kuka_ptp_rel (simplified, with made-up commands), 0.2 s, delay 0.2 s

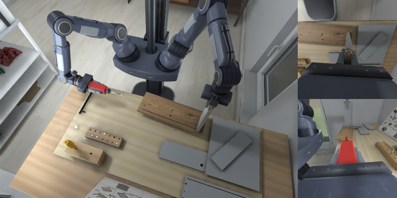R joints 17 46 -21 103 56 89 19, 401 -179 136, -1 98 -19, 100 1 2, 42. L joints -4 12 -29 87 -14 75 153, 412 422 276, -1 1 -100, 10 99 1, 15. Torso joints 559. Base. Camera 856 279 988, -48 -17 -86, -30 95 -2

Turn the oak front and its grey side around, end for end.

R: GRIP(31.9)
L: PTP_REL {A1 1.03, A2 0.81, A3 -0.42, A4 2.53, A5 0.62, A6 -3.57, A7 -0.09}
L: GRIP(0.0)
